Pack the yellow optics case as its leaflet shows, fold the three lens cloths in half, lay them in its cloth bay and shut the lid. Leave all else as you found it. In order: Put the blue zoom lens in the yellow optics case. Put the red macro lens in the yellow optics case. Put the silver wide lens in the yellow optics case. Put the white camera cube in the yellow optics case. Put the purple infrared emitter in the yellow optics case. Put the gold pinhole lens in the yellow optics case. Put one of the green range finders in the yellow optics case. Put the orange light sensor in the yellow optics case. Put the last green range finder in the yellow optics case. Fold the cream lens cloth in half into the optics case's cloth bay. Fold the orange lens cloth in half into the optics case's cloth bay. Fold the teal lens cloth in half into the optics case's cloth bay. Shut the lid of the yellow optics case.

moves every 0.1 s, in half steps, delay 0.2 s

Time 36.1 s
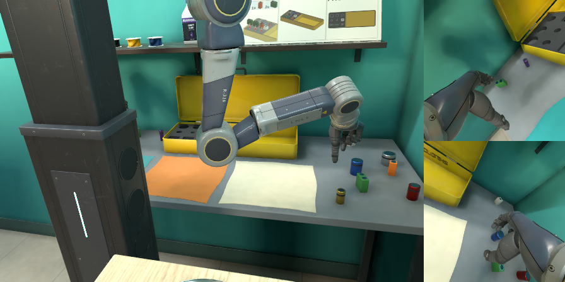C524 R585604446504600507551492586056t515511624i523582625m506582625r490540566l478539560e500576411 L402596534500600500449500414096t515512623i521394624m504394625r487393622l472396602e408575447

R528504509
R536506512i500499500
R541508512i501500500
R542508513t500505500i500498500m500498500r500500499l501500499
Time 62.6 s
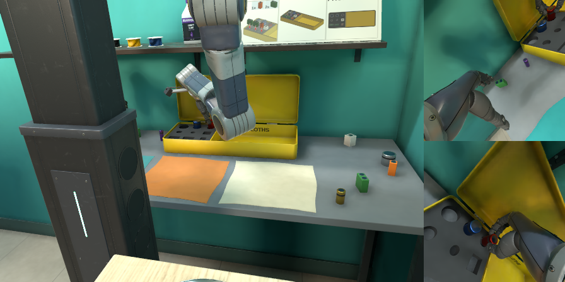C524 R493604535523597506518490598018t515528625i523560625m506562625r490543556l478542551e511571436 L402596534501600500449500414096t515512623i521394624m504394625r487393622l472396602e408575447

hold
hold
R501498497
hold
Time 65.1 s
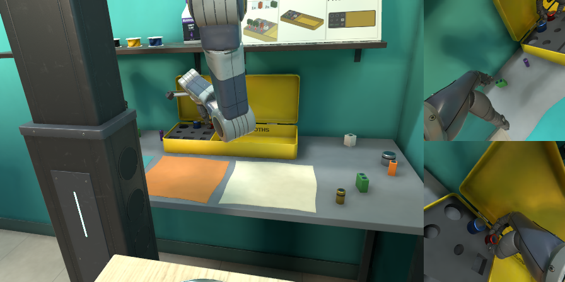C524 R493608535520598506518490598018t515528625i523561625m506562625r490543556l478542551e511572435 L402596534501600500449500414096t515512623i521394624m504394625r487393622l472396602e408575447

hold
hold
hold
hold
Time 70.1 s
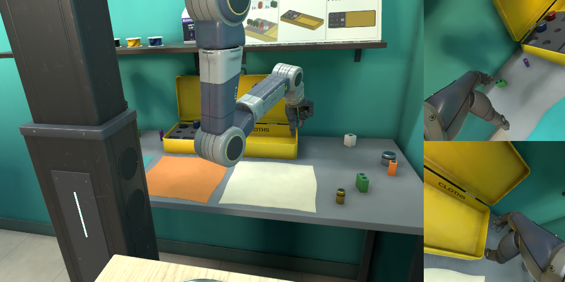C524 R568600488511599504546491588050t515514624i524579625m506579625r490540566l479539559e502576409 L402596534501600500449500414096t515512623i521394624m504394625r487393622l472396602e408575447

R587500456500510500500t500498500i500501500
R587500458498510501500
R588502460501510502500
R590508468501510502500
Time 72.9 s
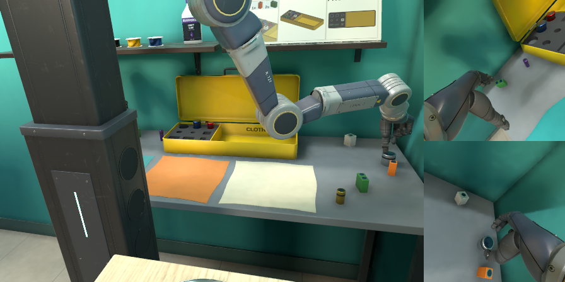C524 R631610465509600503563492577053t515513624i524581625m506580625r490540566l479539559e538567425 L402596534500600500449500414096t515512623i521394624m504394625r487393622l472396602e408575447

R499524498m500499500
R499514498500500500500
R499506498
hold
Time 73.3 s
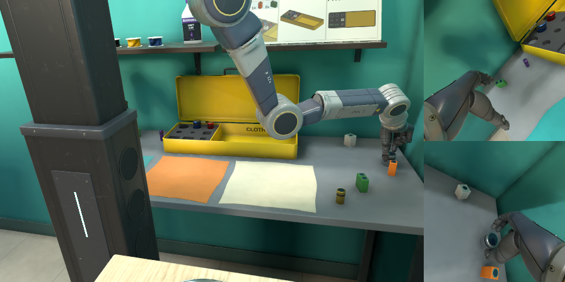C524 R631616465509600503563492577051t515514624i524580625m506580625r490540566l479539559e538567425 L402596534500600500449500414096t515512623i521394624m504394625r487393622l472396602e408575447

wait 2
Rt500502500i500499500m500499500
R496498497t500508499i500496500m500496499r500501499l500500499
Rt500503500i500499500m500499500r499500500l500500501
Rt500508500i500496500m500496500r500500499l500500499
Rt500502501r500500501l500500501
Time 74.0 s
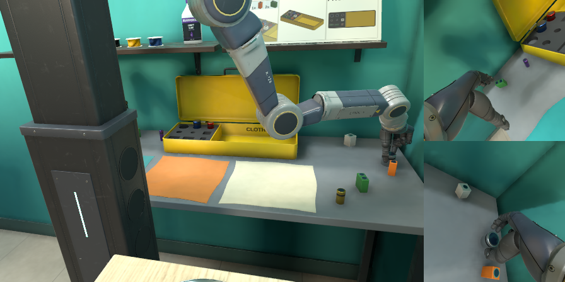C524 R631616465509600503563492577047t515517624i524578625m506578625r491540565l479539559e538567425 L402596534500600500449500414096t515512623i521394624m504394625r487393622l472396602e408575447

Rt500503500i500496500m500496500
Rt500503500i500496500m500496500
Ri500496500m500496500
Rt500498500i500496500m500496500
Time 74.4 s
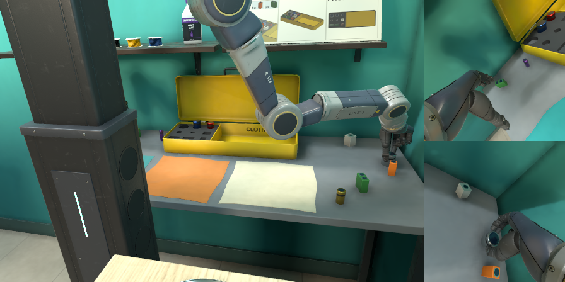C524 R631616465509600503563492577038t515522624i524574625m506574625r490540566l479539560e537567425 L402596534500600500449500414096t515512623i521394624m504394625r487393622l472396602e408575447

Ri500496500m500501500
Ri500496500
Ri500496500
Rt500506500i499499500m500497500r500500499l500500499
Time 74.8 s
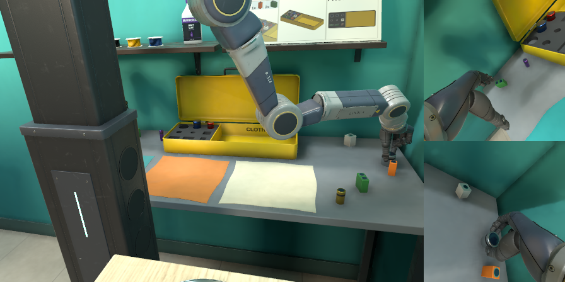C524 R631616465509600503563492577035t515521624i524570625m506571625r490540566l479539560e537567425 L402596534500600500449500414096t515512623i521394624m504394625r487393622l472396602e408575447

Rt501511499i499497499m500494499r500500497l500500497
Rt500508499i499498499m500496499l501500497
Rt500508499i500495499m500495499r500500497
Rt500510498i500494499m500494499r500500497l501501497
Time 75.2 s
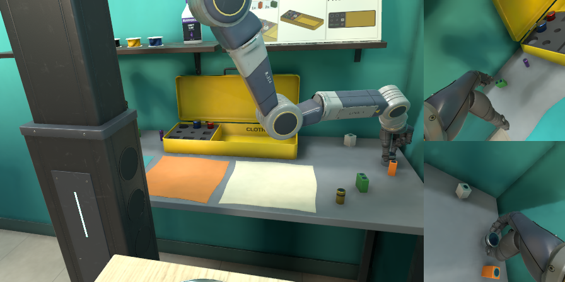C524 R631616465509600503563492577033t515522624i523569625m506571625r490540565l479539559e537567425 L402596534500600500449500414096t515512623i521394624m504394625r487393622l472396602e408575447

Rt501512498i499493499r500500497
Rm500494498r500500497l500500498
Rr500500497l500500498
Rl500500498
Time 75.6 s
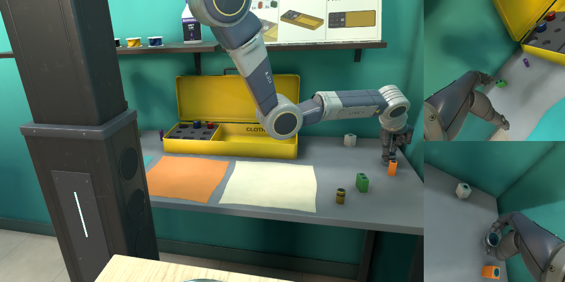C524 R631616465509600503563492577032t515522625i524568625m506570625r490540561l479540555e537567425 L402596534500600500449500414096t515512623i521394624m504394625r487393622l472396602e408575447

hold
Rr499501498l500501498
R499496498
R497488499
R496474500t500512497r500502499l500501499
R491454500
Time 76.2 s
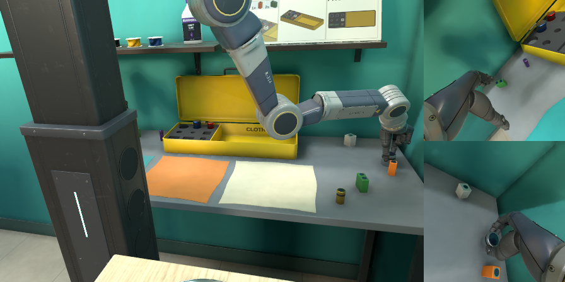C524 R631616465509600503563492577032t515522625i523568625m506570625r490541557l479541552e538567425 L402596534500600500449500414096t515512623i521394624m504394625r487393622l472396602e408575447

R486440503
R467442507500496500500t501514497r500501500
R444454511500494500500t501516497i499493498m499493498
R424472515501494502500t501517496i499492498m499492498
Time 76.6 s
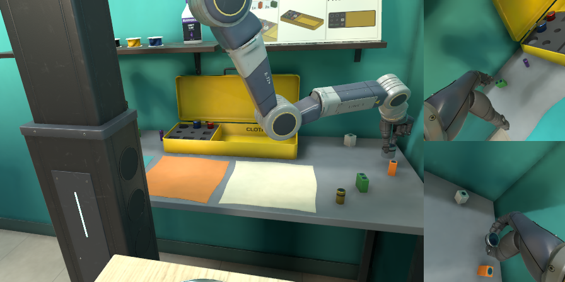C524 R630608465509600503563492577032t515522624i523568625m506570625r490542556l478542551e536568425 L402596534500600500449500414096t515512623i521394624m504394625r487393622l472396602e408575447

R410484519501492502500
R403490520500492500500
R403492520500492500500m500492497
R404494521501490502500
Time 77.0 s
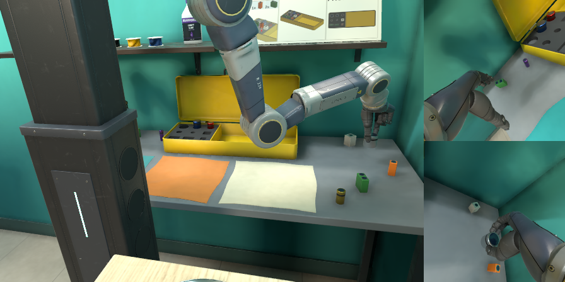C524 R614601469509600503559492580031t515523624i523568625m506570625r490543556l478542551e526572422 L402596534500600500449500414096t515512623i521394624m504394625r487393622l472396602e408575447

R405496528501490502500
R407498531501490502500
R409498535500488500500
R409498537500488500500
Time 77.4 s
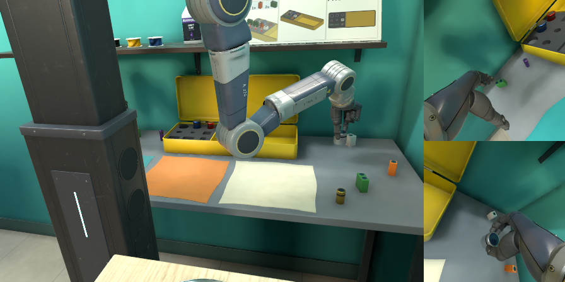C524 R593599474509600504554492584031t515523624i523568625m506569625r490543556l478542551e512575416 L402596534500600500449500414096t515512623i521394624m504394625r487393622l472396602e408575447

R410498539501490502500
R410498536501490502500
R410500536500488500500
R411500538500488500500
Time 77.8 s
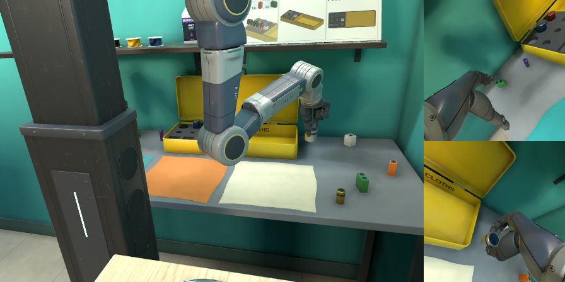C524 R573599483508600505547492588031t515523624i523568625m506569625r490543556l478542551e503576410 L402596534500600500449500414096t515512623i521394624m504394625r487393622l472396602e408575447

R411498538500490500500
R409498537501490502500
R409500537501488502500
R410498536500488500500
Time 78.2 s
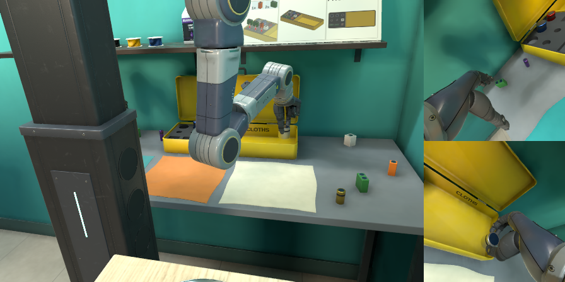C524 R553599492508600505539492592031t515523624i523568625m506569625r490543556l478542551e499575404 L402596534500600500449500414096t515512623i521394624m504394625r487393622l472396602e408575447

R410498536500490500500
R410498536501490502500
R411498538501488502500
R411498538500488500500
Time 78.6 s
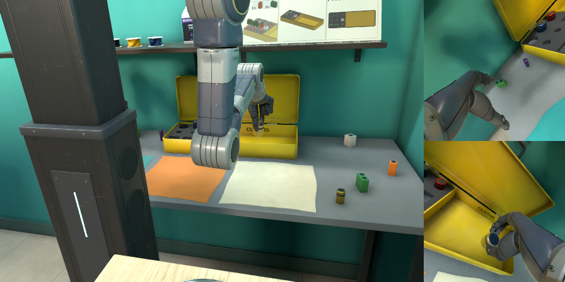C524 R532599500507600506531492595031t515523624i523568625m506569625r490543556l478542551e500575402 L402596534500600500449500414096t515512623i521394624m504394625r487393622l472396602e408575447

R410500536500490500500
R410500536500490500500
R409498535500490500500
R408498533501490502500
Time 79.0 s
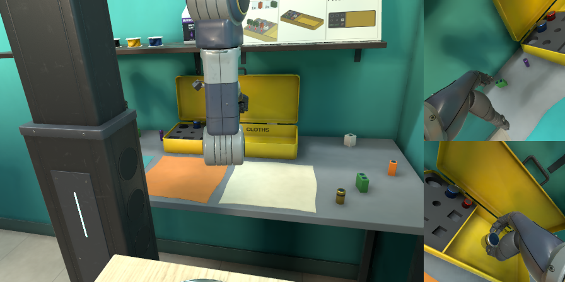C524 R512599509507600507523492597031t515523624i523568625m506569625r490543556l478542551e505576406 L402596534500600500449500414096t515512623i521394624m504394625r487393622l472396602e408575447

R407500531501492502500
R406500529500492500500
R405500528498494501500e513490573
R408500528498494501500e509484577
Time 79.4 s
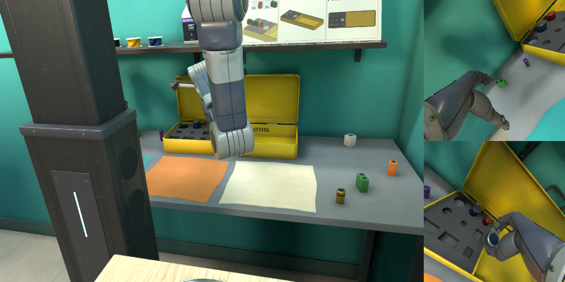C524 R492599517506600507516492598031t515523624i523568625m506569625r490543556l478542551e509576417 L402596534500600500449500414096t515512623i521394624m504394625r487393622l472396602e408575447

R415500532500494500500
R429502542500494500500
R451504552
R479504560
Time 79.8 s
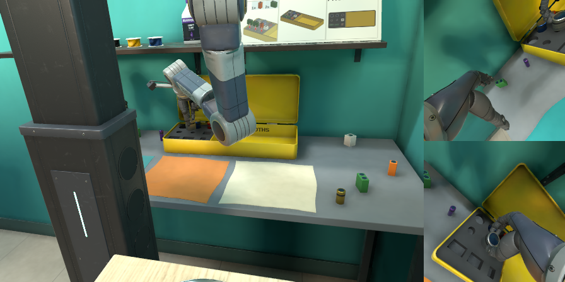C524 R472600524506600506512493599031t515523624i523568625m506569625r490543556l478542551e510572433 L402596534500600500449500414096t515512623i521394624m504394625r487393622l472396602e408575447

R499504560
R506502547
R505502529501498502500
R502500512
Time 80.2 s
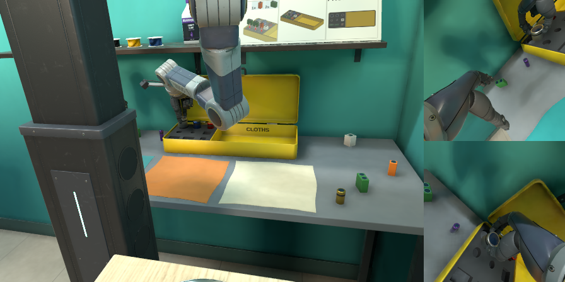C524 R465601537507600506510494599031t515523624i523568625m506569625r490543556l478542551e508567447 L402596534501600500449500414096t515512623i521394624m504394625r487393622l472396602e408575447

hold
R503498498
hold
hold
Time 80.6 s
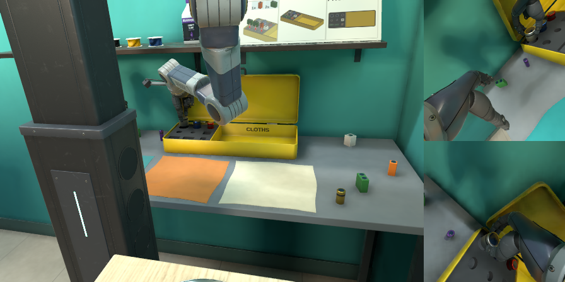C524 R466602542506600506510494599031t515523624i523568625m506569625r490543556l478542551e507565450 L402596534501600500449500414096t515512623i521394624m504394625r487393622l472396602e408575447

hold
hold
R503498496
hold
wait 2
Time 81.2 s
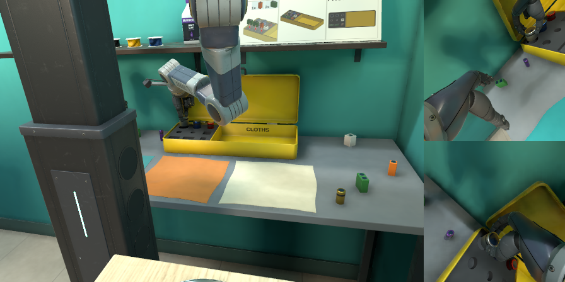C524 R466602542506600506510493599031t515523624i523568625m506569625r490543556l478542551e508565449 L402596534501600500449500414096t515512623i521394624m504394625r487393622l472396602e408575447

R502500499
hold
R501502497
R499504498
R499506498
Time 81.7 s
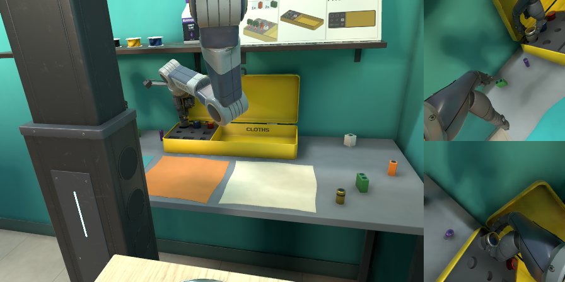C524 R466602542506600506510493599031t515523624i523568625m506569625r490543556l478542551e508565449 L402596534501600500449500414096t515512623i521394624m504394625r487393622l472396602e408575447

R499506498
R501508497
R501510497
R501512497
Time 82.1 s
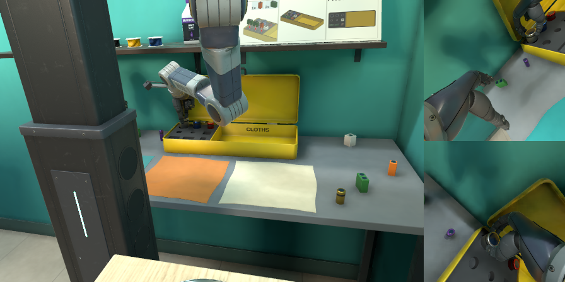C524 R466604542506600506510493599031t515523624i523568625m506569625r490543556l478542551e508566449 L402596534501600500449500414096t515512623i521394624m504394625r487393622l472396602e408575447

R501496497
R503494498t500518496m500494499
hold
hold
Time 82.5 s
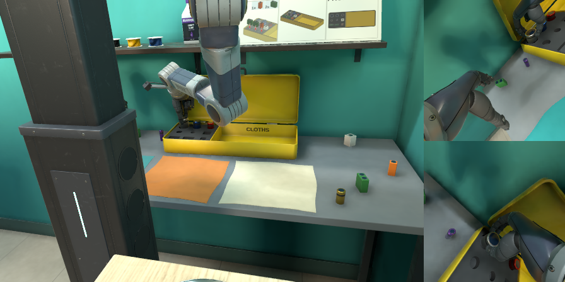C524 R466604542506600506509493599031t514523624i523567625m506569625r490543556l478542551e507566449 L402596534501600500449500414096t515512623i521394624m504394625r487393622l472396602e408575447

hold
Rt502517496m500492497
R501498497
R500498496
